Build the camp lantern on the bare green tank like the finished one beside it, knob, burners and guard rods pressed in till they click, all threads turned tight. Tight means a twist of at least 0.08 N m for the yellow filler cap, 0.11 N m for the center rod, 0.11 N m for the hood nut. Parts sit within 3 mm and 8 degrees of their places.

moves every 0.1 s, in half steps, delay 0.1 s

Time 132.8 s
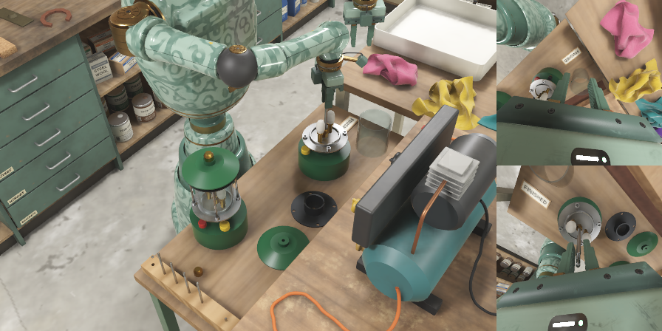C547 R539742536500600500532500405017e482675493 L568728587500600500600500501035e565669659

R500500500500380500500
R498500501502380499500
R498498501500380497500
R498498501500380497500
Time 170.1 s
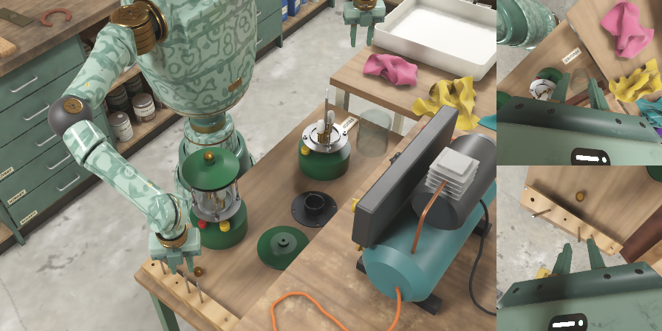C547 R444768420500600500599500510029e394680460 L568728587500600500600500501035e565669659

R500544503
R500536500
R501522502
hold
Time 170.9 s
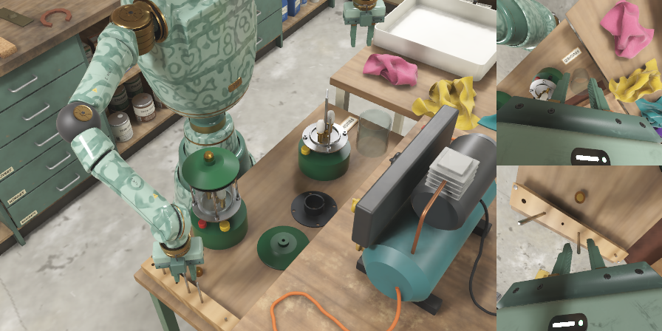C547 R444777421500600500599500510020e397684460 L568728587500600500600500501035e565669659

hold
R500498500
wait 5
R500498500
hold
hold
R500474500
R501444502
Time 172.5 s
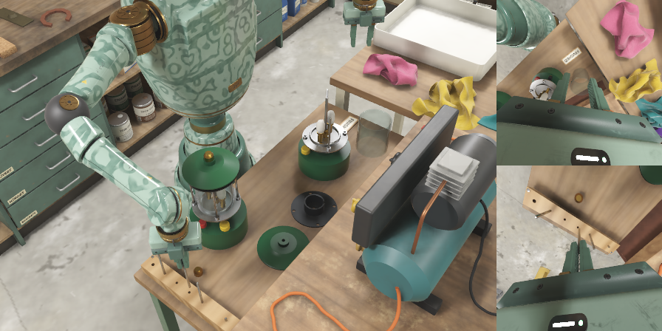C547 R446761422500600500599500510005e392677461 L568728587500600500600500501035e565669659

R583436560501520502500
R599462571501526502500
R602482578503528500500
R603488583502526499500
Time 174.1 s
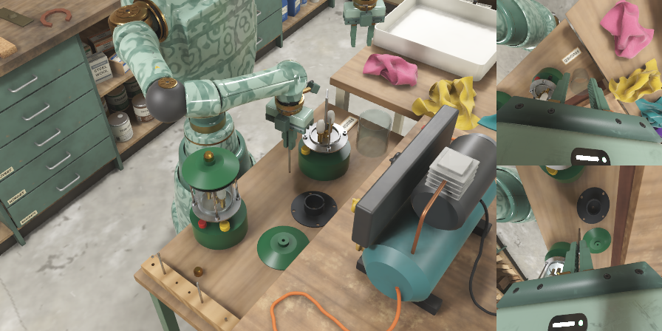C547 R512740496499600500583500444005e449673464 L568729587500600500600500501035e565669659

R534490625500524500500
R532492621500524500500
R527502605500520500500
R520514580502516499500
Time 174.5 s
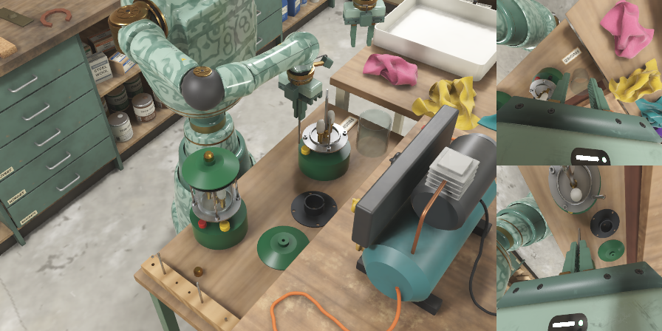C547 R520738522500600500571500430005e467675475 L568728587500600500600500501035e565669659

R511524544
R502530516
R498520501
R499508498500500500500
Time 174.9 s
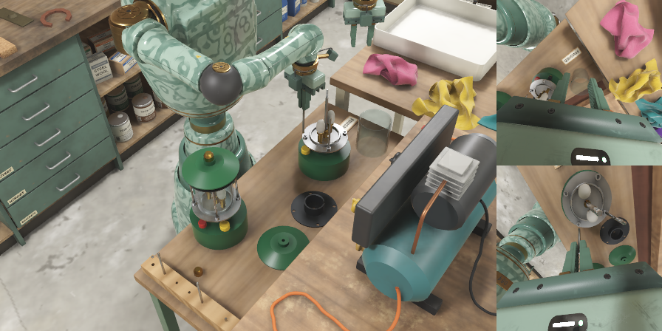C547 R523743533500600500566500425005e473679481 L568729587500600500600500501035e565669659

hold
hold
hold
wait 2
R501498502
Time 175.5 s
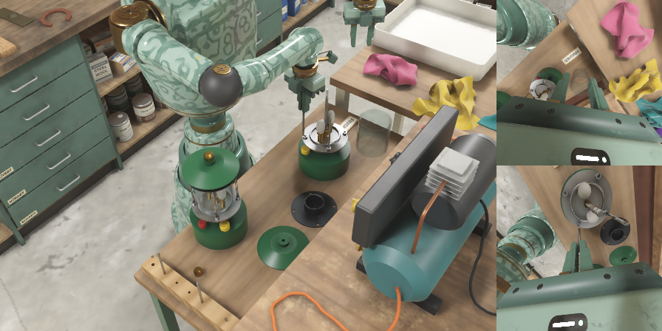C547 R523744533500600500566500425005e473680481 L568729587500600500600500501035e565669659

R504500505
R506500508
R507502510
R505504506
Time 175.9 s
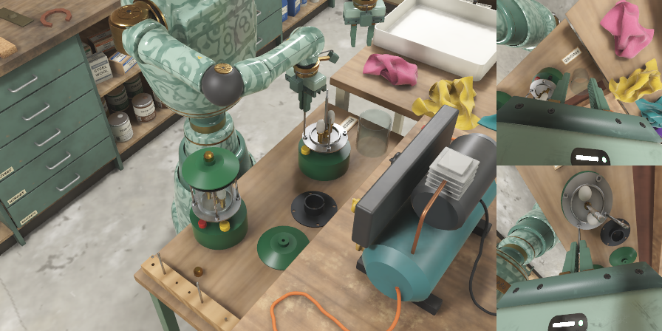C547 R524744534500600500566500425005e474680482 L568729587500600500600500501035e565669659

R501508502
R500510500
R499512498
R498512501
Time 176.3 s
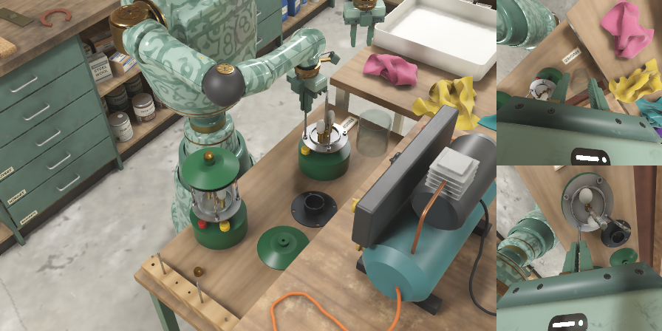C547 R525746535500600500566500425005e475681483 L568728587500600500600500501035e565669659

R498512501
R498510501
R499510498
R500510500
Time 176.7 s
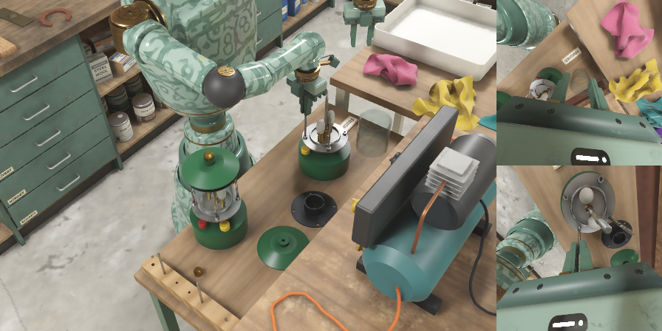C547 R525748535500600500566500425005e475682483 L568728587500600500600500501035e565669659

R500516500
R499516498
R499518498
hold
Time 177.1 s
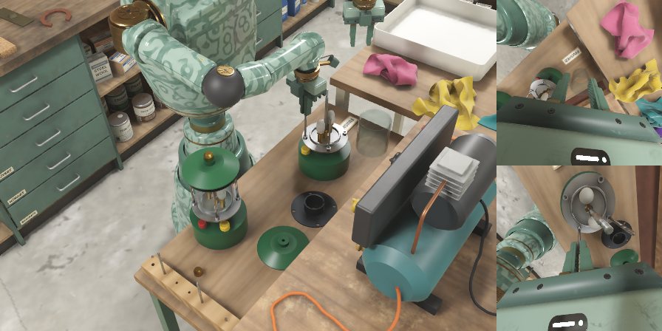C547 R525749535500600500566500425005e475682484 L568728587500600500600500501035e565668659

hold
R499508498
R499500498
R499498498
R499498498500502500511
hold
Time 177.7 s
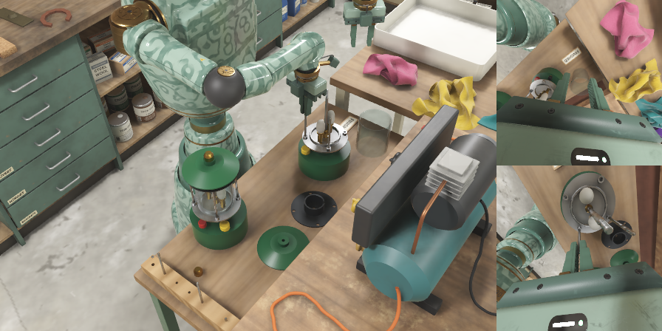C547 R525749535500600500566500425005e475682483 L568729587500600500600500501035e565669659

R500498500501500502500
hold
R498494501
R498474501
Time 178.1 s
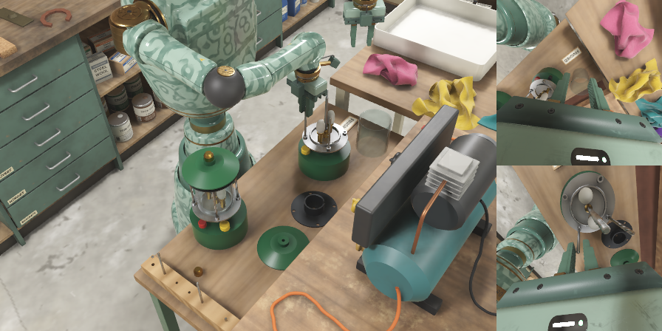C547 R525748535500600500566500424016e475682483 L568728587500600500600500501035e565669659

R498448497
R492420483
R484408462500498500503
R472430426500488500500
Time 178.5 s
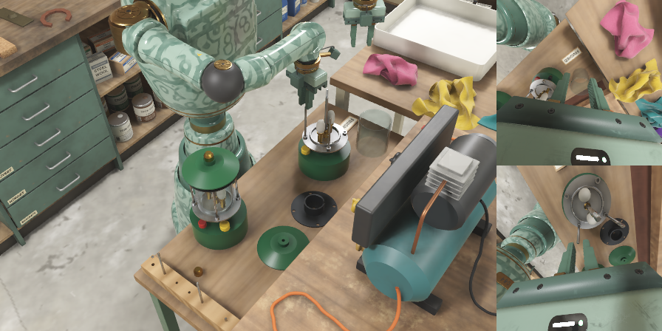C547 R524736532500600500566500425016e472672480 L568729587500600500600500501035e565669659

R462466396500478500500
R454494379500474500500
R453506378500474500500
R449510380500476500500
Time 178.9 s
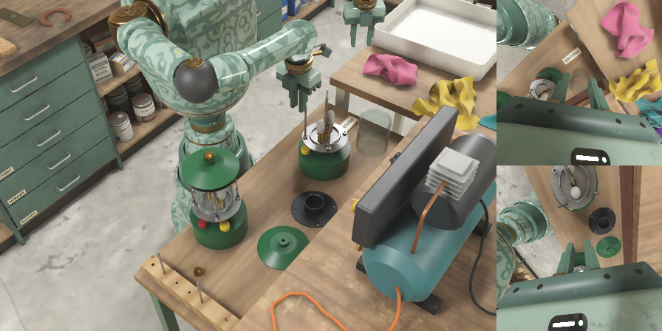C547 R517729514500600500575500434019e460668470 L568729587500600500600500501035e565669659

R448514381498478501503
R445516384498478501500
R442518383498478501500
R440520385500478500500
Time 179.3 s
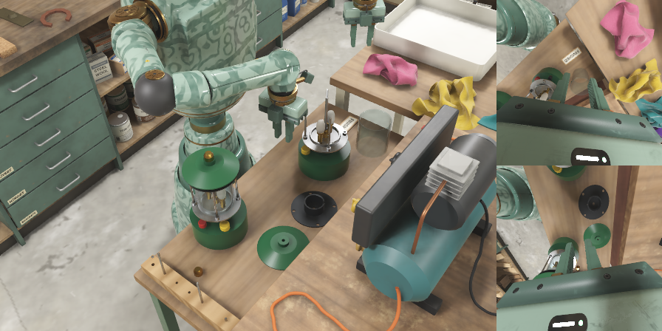C547 R506732489500600500585500447022e440667461 L568728587500600500600500501035e565669659

R438524389500476500503
R435526391500476500500
R434528392497478500500
R430530395497478500500
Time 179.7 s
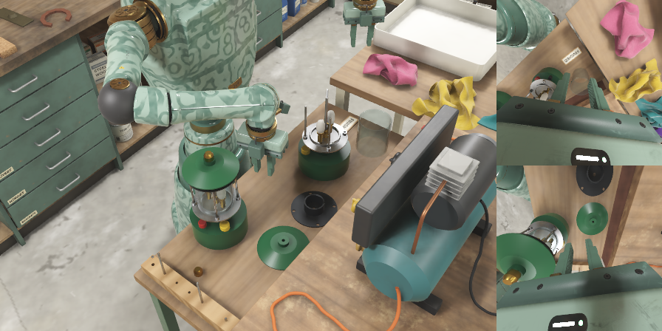C547 R493737465500600501593500462025e422669457 L568728587500600500600500501035e565669659

R427532397498478501500
R426534398500478500500
R425536401499478498504
R423540405497478500500
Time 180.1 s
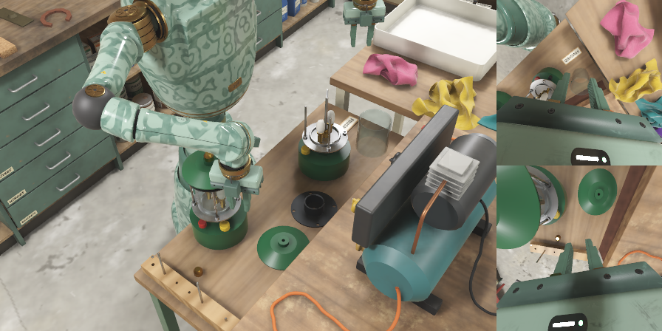C547 R478744443500600501597500478025e409671457 L568728587500600500600500501035e565669659

R422540406498478501500
R420542408498476501500
R426546413497476500500
R443558435497484500500
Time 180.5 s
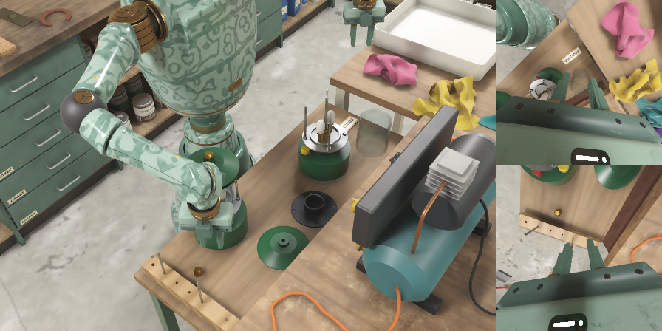C547 R461753423500600501600500494029e402675458 L568728587500600500600500501035e565669659

R464566459
R487558482500498500500
R498540494
R503520500
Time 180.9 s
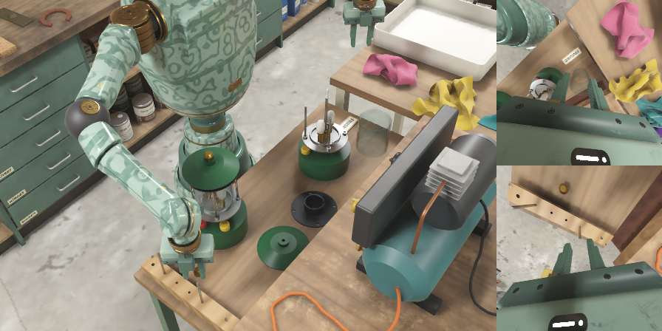C547 R452765413500600501600500501029e404681458 L568728587500600500600500501035e565669659

hold
hold
hold
hold
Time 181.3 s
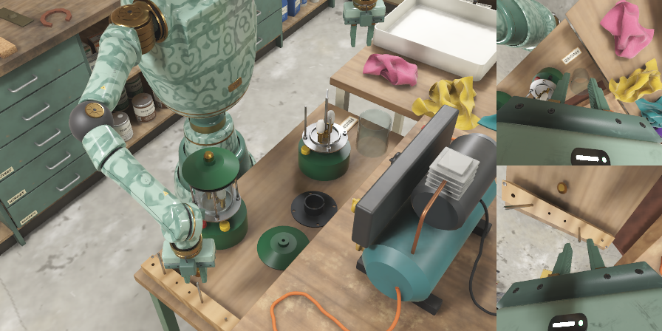C547 R453768413500600500600500501029e405682458 L568728587500600500600500501035e565669659

R498520501
R500540503
R500546503
R500538500
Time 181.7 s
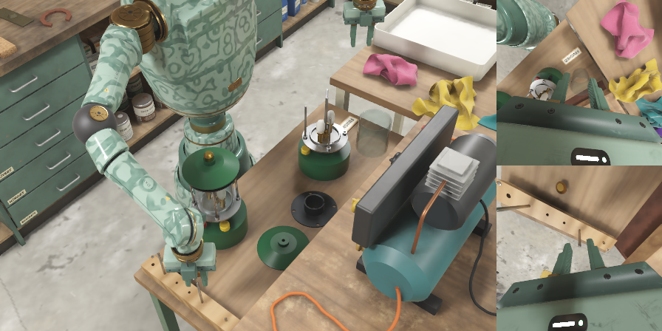C547 R453773414500600501600500501029e406684458 L568728587500600500600500501035e565669659

R500522500
hold
hold
R498498501500500500472
hold
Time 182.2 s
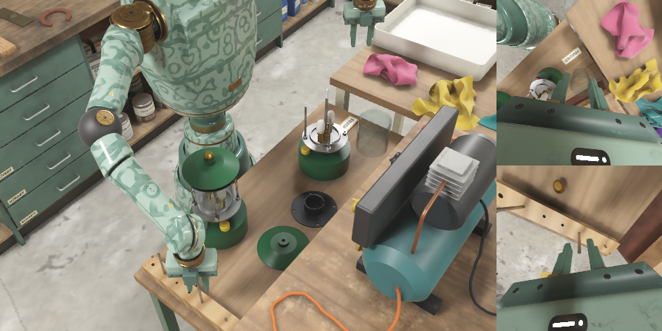C547 R453777414500600501600500502029e408687458 L568728587500600500600500501035e565669659

R500500500
hold
hold
hold
R500476500
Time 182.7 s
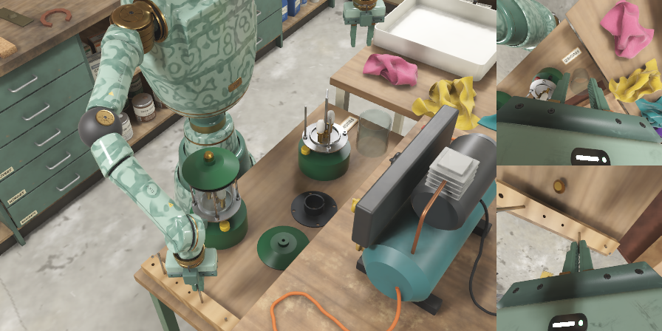C547 R453777414500600501600500501004e409687458 L568728587500600500600500501035e565669659

R500448500
R498414501
R501390504
R509378518500500500500
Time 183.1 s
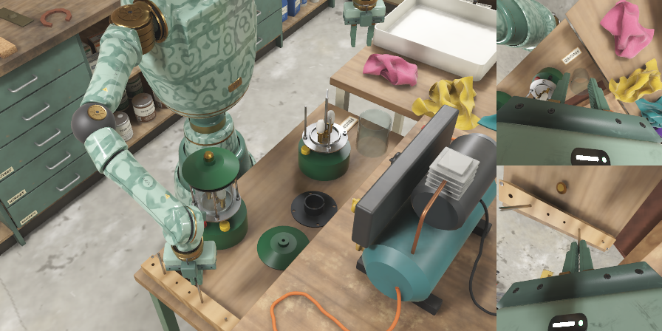C547 R453767413500600500600500502005e405682458 L568729587500600500600500501035e565669659

R519382536
R535398559
R549416578501498502500
R558440594e503472500
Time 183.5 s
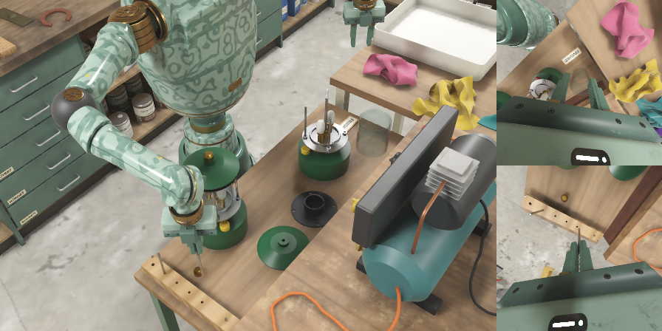C547 R457744420500600500600500501005e398673459 L568728587500600500600500501035e565669659

R563458603
R566470608503498500500
R568472609503496500500
R568474609
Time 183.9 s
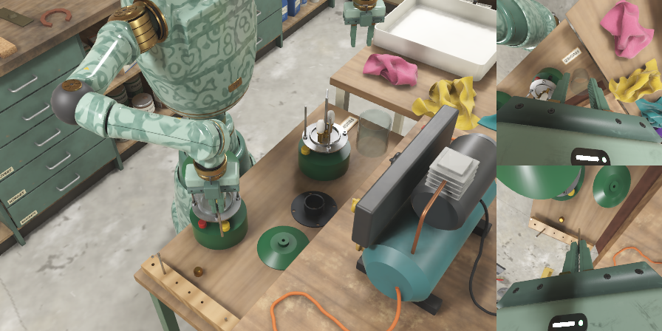C547 R470734441500600500600500503005e401668459 L568728587500600500600500501035e565669659

R566474611502498499500
R566474611502498499500
R568472609
R568474609501498502500
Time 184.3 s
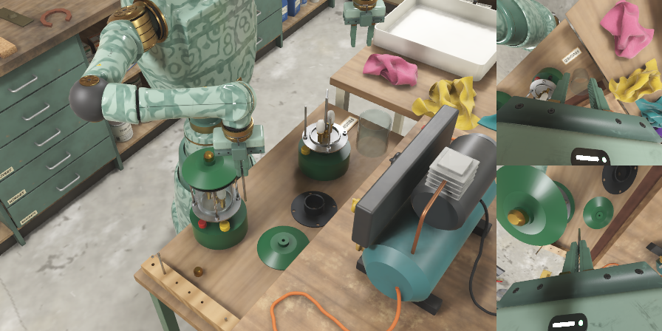C547 R484728463500600500600500504005e412665457 L568728587500600500600500501035e565669659

R566474611
R566474611502496499500
R566474611
R566474608502498499500
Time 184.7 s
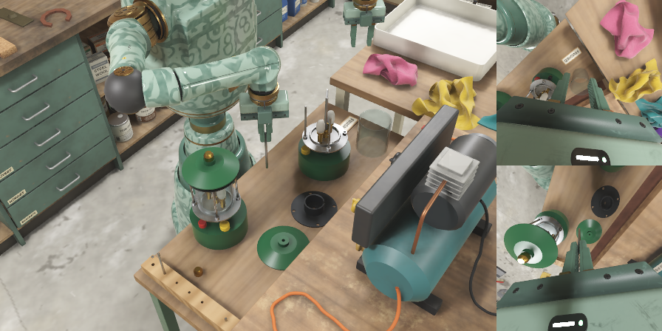C547 R498723485500600499600500506005e431662459 L568729587500600500600500501035e565669659

R566472608
R566472608502498499500
R565474609
R566474611502496499500
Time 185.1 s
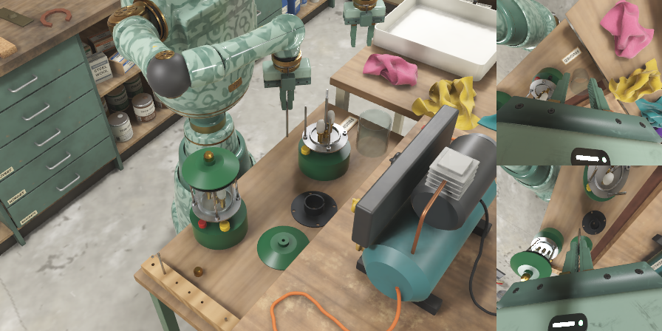C547 R512717508500600500600500507005e452659467 L568729587500600500600500501035e565669659

R568474609
R568478609500498500500
R565488606500498500500
R562520599
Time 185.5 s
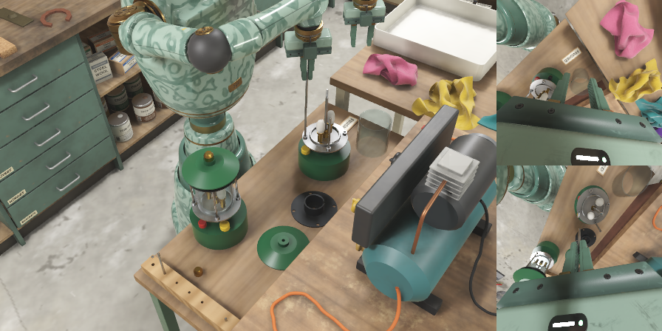C547 R526712530499600500600501509005e472655483 L568728587500600500600500501035e565669659

R555554586
R536590558
R519610528
R507608510
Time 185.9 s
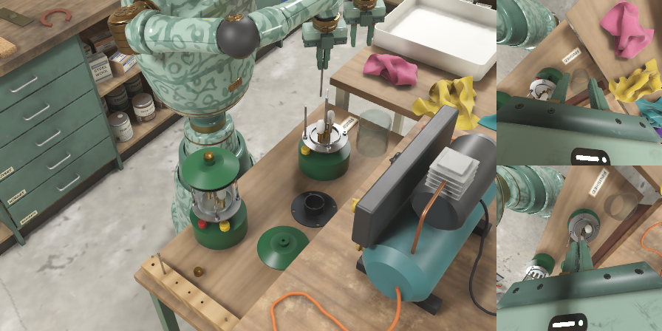C547 R537722548499600499600501510005e485661499 L568729587500600500600500501035e565669659

R501592502
R500566500
R499542498
R499520498
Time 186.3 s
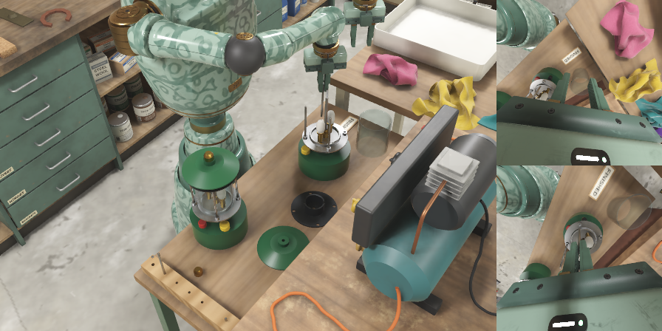C547 R538741549500600500600500510005e487673500 L568728587500600500600500501035e565669659

hold
hold
hold
hold
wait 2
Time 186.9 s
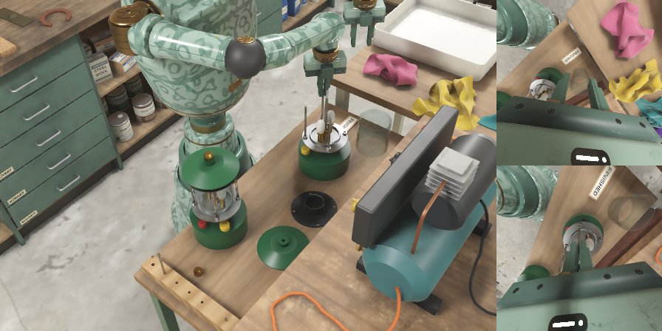C547 R538744549500600500600500510005e487675500 L568729587500600500600500501035e565669659

R500500503
R500502507
R500502510
R500504510
R499506506
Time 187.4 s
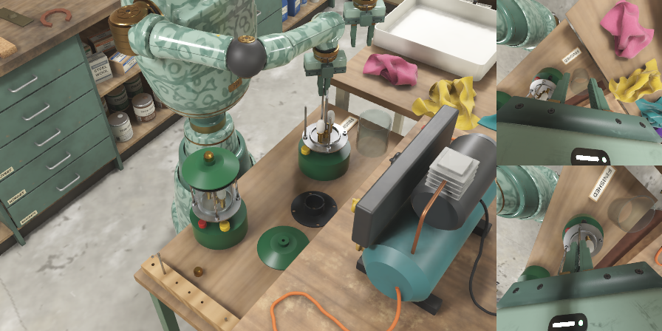C547 R538744551500600500600500510005e487675501 L568729587500600500600500501035e565669659

R498510501
R498510501
R500510500
R500510500
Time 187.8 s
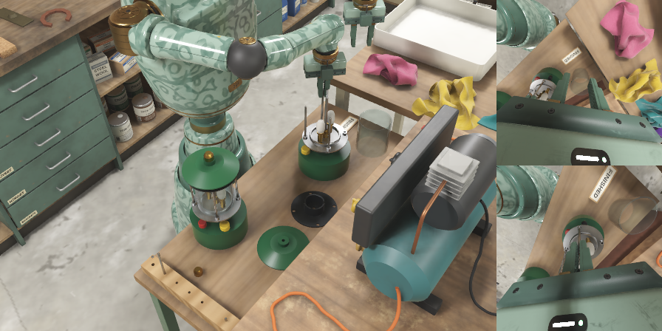C547 R538747551500600500600500510005e487676502 L568729587500600500600500501035e565669659

R498512501
R498512501e496516498
R498512501
R500518500
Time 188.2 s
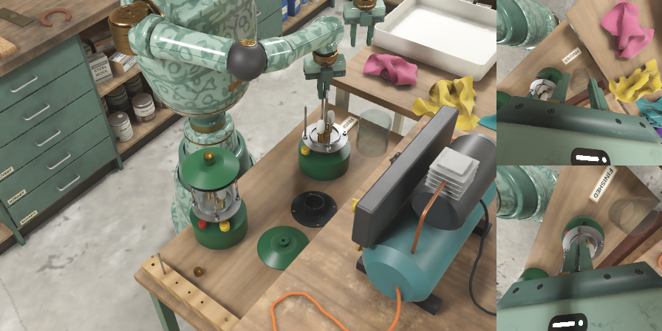C547 R538748551500600499600500510005e487678502 L568728587500600500600500501035e565668659

R500518500
hold
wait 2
R500510500
R500502500
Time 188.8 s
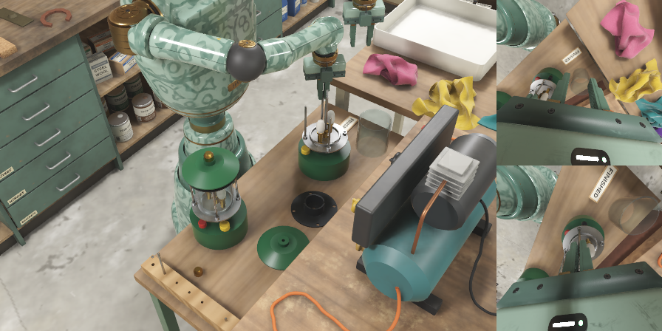C547 R538748551500600500600500510005e487679502 L568728587500600500600500501035e565668659

R500500500
R500500500500500500511
hold
hold
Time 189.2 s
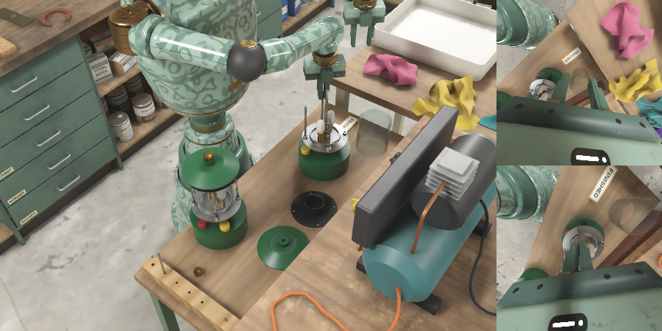C547 R538748551500600500600500510007e487678502 L568728587500600500600500501035e565668659

R498498501
R498494501
R498474501
R496450498
